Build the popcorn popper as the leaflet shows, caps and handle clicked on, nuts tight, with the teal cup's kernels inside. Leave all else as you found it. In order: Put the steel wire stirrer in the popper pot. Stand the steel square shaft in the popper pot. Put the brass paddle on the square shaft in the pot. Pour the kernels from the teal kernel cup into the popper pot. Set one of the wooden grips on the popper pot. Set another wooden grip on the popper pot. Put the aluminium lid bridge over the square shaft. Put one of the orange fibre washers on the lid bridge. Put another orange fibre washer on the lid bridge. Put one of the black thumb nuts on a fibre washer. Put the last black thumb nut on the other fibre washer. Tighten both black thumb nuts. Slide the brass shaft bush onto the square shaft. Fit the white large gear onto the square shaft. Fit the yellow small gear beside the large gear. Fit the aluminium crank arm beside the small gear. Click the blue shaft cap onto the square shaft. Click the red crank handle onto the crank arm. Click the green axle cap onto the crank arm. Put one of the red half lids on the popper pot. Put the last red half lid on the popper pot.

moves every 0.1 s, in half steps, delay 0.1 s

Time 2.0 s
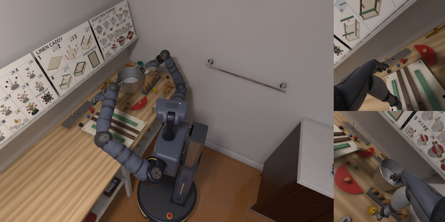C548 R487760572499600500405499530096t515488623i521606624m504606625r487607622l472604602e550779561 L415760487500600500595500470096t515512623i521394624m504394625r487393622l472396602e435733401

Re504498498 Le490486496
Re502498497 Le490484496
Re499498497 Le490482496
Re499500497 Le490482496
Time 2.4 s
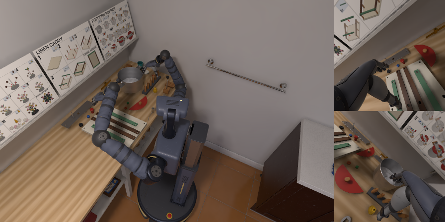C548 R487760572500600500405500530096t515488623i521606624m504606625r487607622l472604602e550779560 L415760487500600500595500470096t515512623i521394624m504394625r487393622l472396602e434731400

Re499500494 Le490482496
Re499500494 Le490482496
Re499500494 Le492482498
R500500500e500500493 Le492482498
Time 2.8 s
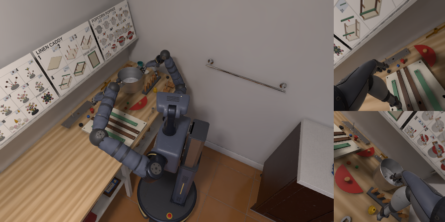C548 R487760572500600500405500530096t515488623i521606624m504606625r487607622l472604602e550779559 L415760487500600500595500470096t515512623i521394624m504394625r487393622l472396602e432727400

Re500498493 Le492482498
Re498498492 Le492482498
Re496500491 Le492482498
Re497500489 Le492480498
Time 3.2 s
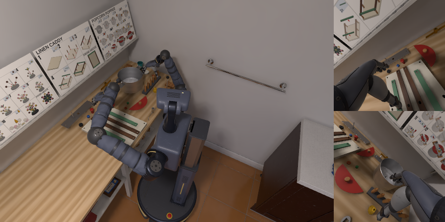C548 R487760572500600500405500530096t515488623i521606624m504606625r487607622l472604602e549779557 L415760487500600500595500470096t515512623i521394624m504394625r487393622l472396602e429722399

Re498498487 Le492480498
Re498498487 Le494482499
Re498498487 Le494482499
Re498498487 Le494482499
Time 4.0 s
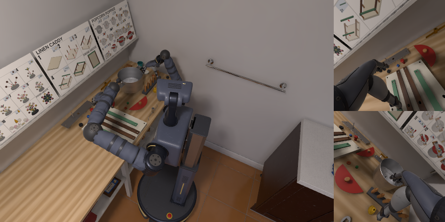C548 R487760572500600500405500530096t515488623i521606624m504606625r487607622l472604602e549778551 L415760487500600500595500470096t515512623i521394624m504394625r487393622l472396602e427714399

Re502494485 Le496484500
Re502494485 Le496482500
Re503494483 Le496484500
Re503492483 Le496484500
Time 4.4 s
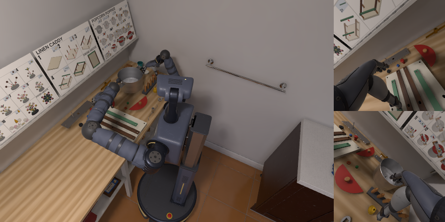C548 R487760572500600500405500530096t515488623i521606624m504606625r487607622l472604602e549777548 L415760487500600500595500470096t515512623i521394624m504394625r487393622l472396602e426711399

Re505492484 Le497484501
Re504492486 Le497486501
Re504492486 Le497488501
Re504492486 Le497486501
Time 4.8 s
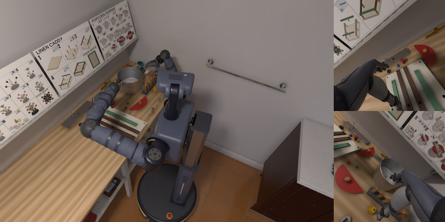C548 R487760572500600500405500530096t515488623i521606624m504606625r487607622l472604602e550775545 L415760487500600500595500470096t515512623i521394624m504394625r487393622l472396602e425708399

Re504492486 Le497486501
Re504492486 Le497488501
Re504492486 Le497490501
R500498500e503492488 Le497490501
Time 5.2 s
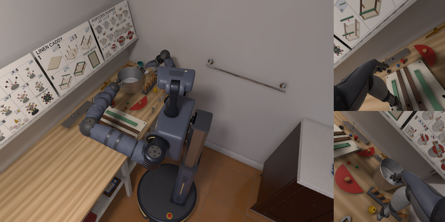C548 R487760572500600500405500530096t515488623i521606624m504606625r487607622l472604602e551774542 L415760487500600500595500470096t515512623i521394624m504394625r487393622l472396602e424705399

Re505492489 Le499490502
Re504492490 L500498500e499490502
Re504494490 Le499492502
Re502494492 Le500492500
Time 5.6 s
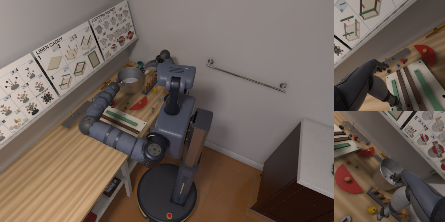C548 R487760573500600500405500530096t515488623i521606624m504606625r487607622l472604602e552772539 L415760487500600500595500470096t515512623i521394624m504394625r487393622l472396602e424703399

Re502494492 Le500492500
hold
R501498498e501494494 Le500494500
Re501494494
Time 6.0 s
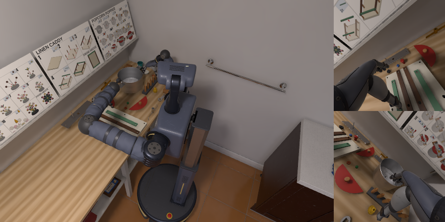C548 R487760572500600500405500530096t515488623i521606624m504606625r487607622l472604602e552771538 L415760487500600500595500470096t515512623i521394624m504394625r487393622l472396602e424702400

hold
hold
hold
hold
hold
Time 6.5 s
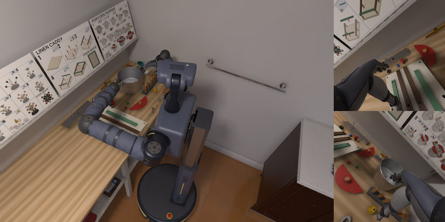C548 R487759572500600500405500530096t515488623i521606624m504606625r487607622l472604602e552771538 L415760487500600500595500470096t515512623i521394624m504394625r487393622l472396602e424701400

hold
R501486498e515482507
R503472495e527466517
R509456489e535454526
R514446485e539446531
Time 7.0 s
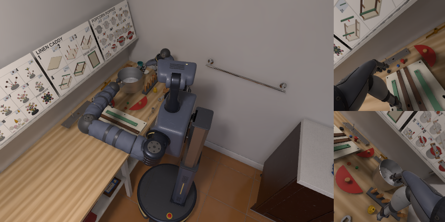C548 R488756572500600500405500530096t515488623i521606624m504606625r487607622l472604602e555767539 L415760487500600500595500470096t515512623i521394624m504394625r487393622l472396602e424701400

R515440483e540440530
R515444483e536444525
R517468480e532466508
R519492477e532488494
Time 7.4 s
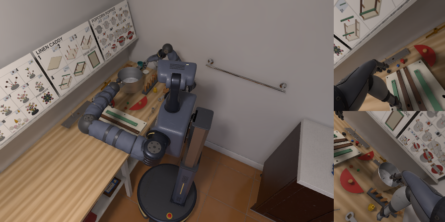C548 R491744568500600500405500530096t515488623i521606624m504606625r487607622l472604602e565754545 L415760487500600500595500470096t515512623i521394624m504394625r487393622l472396602e424701400

R516506482e529498487
R509510489e521500489
hold
R500504500
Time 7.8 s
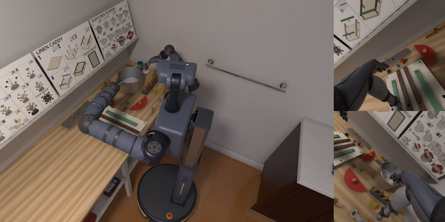C548 R494745565500600500405500530096t515488623i521606624m504606625r487607622l472604602e569754543 L415760487500600500595500470096t515512623i521394624m504394625r487393622l472396602e424701400

hold
R500500500
hold
Lr500502500
Li501500500m501500500r500520501l501508504
Li502500500r501552487l503537506
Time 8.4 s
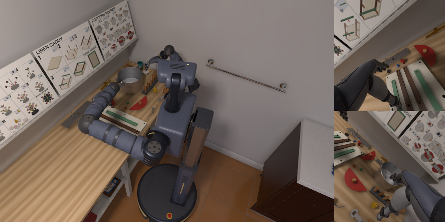C548 R494745565500600500405500530096t515488623i521606624m504606625r487607622l472604602e569754543 L415760487500600500595500470096t515512623i521394624m504394625r488395622l472396602e424701400

Li502500500m502500500r502561457l507561486
Lr502539448l506551460
Lr502512463l504524457
Lr501501489l500503476
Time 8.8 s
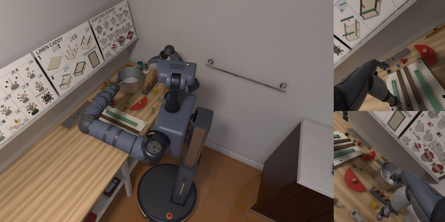C548 R494745565500600500405500530096t515488623i521606624m504606625r487607622l472604602e569754543 L415760487500600500595500470096t515512623i523394624m506394625r489459582l478458588e424701400

Lr500500498l500500492
Lr500500498
Lr500500496l500500496 B500500496
Lr500500498l500499497 B500500488
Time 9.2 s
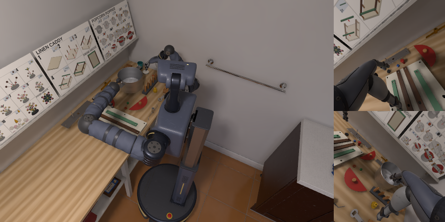C548 R494745565500600500405500530096t515488623i521606624m504606625r487607622l472604602e569754543 L415760487500600500595500470096t515512623i523394624m506394625r490460569l479462563e424701400

Lr500500499l501500498 B500500479
R504500500 Ll501500499 B500500470
B500500463
L503498502 B500500455
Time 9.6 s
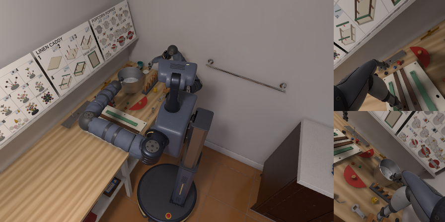C548 R504745567500600500407500537096t515488623i521606624m504606625r487607622l472604602e580754540 L420760495500600500593500463096t515512623i523394624m506394625r490460566l479461560e422701409

B500500448
B500500441
R502500501 L500500500 B500500436
B500500431
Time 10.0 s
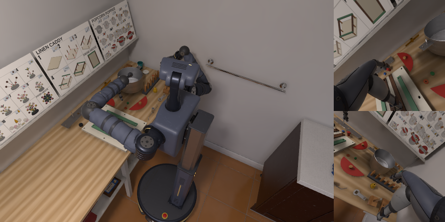C548 R528745571500600500414500551096t515488623i521606624m504606625r487607622l472604602e599754530 L433760513500600500586500449096t515512623i523394624m506394625r490460566l479461560e422701429

R503500499 B500500426
B500500422
L503500499 B500500419
B500500417
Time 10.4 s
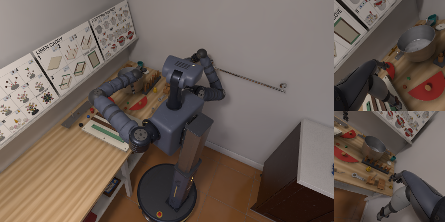C548 R562745568500600500428500569096t515488623i521606624m504606625r487607622l472604602e622754513 L456760533500600500572500431096t515512623i523394624m506394625r490460566l479461560e427701454

B500500416
B500500416
B500500417
B500500418
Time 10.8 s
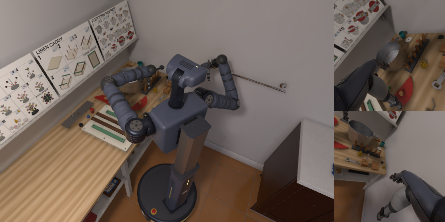C548 R593745559500600500444500583096t515488623i521606624m504606625r487607622l472604602e638754495 L483760547500600500556500417096t515512623i523394624m506394625r490460566l479461560e435701474

B500500421
B500500424
B500500428
B500500433
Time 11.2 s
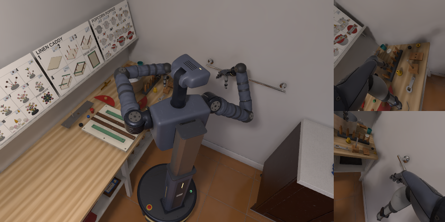C548 R627745539500600500468500595096t515488623i521606624m504606625r487607622l472604602e655754462 L518760556500600500532500405096t515512623i523394624m506394625r490460566l479461560e455701500

B500500439
L497498501 B500500446
R497498501 B500500452
L497500501 B500500460
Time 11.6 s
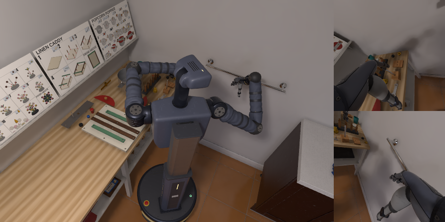C548 R645745522500600500483500599096t515488623i521606624m504606625r487607622l472604602e659754446 L539760557500600500516500401096t515512623i523394624m506394625r490460566l479461560e466701510

B500500467
R497500501 B500500476
L496500500 B500500484
R496500502
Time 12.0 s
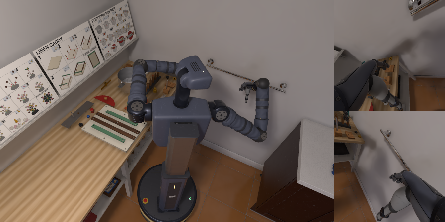C548 R655745510500600500494500600096t515488623i521606624m504606625r487607622l472604602e661754432 L554760556500600500506500400096t515512623i523394624m506394625r490460566l479461560e476701517

hold
hold
hold
hold
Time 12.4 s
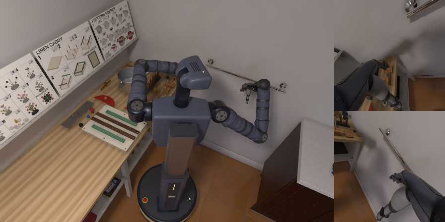C548 R655745510500600500495500600096t515488623i521606624m504606625r487607622l472604602e661754431 L554760556500600500505500400096t515512623i523394624m506394625r490460566l479461560e476701517

L488494493500496500500t500498501i500504501m500502500
L473490483500490500500t500490501i500514501m500511500
L456490473500484500500t500489501i500514501m500512500
L440492463500480500500t500487500i501511500m500512500
